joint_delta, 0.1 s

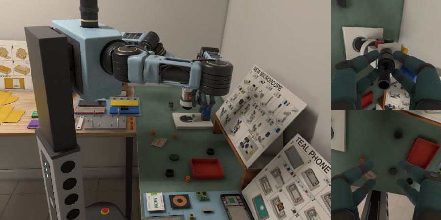R joints 94 61 -97 114 -90 86 -22, 433 -238 1022, -1 0 -100, -25 -97 0, 38, tips 19 -27 131, 19 27 131, -19 27 131, -19 -27 131. L joints 71 37 -76 119 -136 74 56, 517 27 1064, 61 -28 -75, 68 -31 67, 20, tips 18 19 131, 19 -18 131, -19 -17 131, -19 18 131. Torso joints 769. Base. Camera -352 -959 1530, 56 69 -46, 79 -60 7

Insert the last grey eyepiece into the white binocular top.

R500500500500500500500499m500500500 L500500500500500500500497t500498500i500501500m500501500r500499500 B500500500
